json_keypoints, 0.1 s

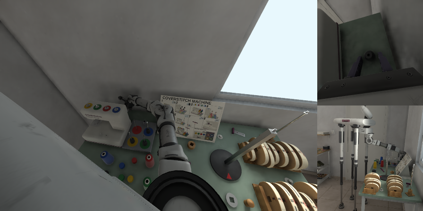R 621 614 768, -20 58 -79, 95 32 -1, 46. Base. Head 29 46. Camera 241 39 1479, 61 33 -72, 48 -88 0
{"arm": {"points": [645.7, 545.1, 862.6, 590.1, 603.9, 768.1, 652.3, 624.6, 767.2]}, "base": [0.0, 0.0, 0.000], "head": [0.499, 0.798]}

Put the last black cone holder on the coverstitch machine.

{"arm": {"points": [645.5, 545.2, 862.8, 601.8, 607.9, 768.1, 640.3, 620.7, 767.5]}, "base": [0.1, -0.1, 0.000]}
